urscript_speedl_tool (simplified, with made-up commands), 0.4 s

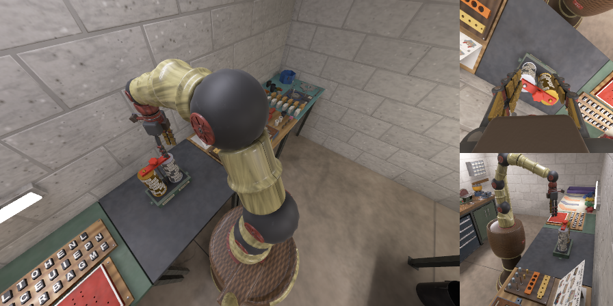R -282 541 456, 0 100 0, -6 0 -100, 64. Base. Camera 961, 0 79 62, 100 0 0

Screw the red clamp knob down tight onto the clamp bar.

halt
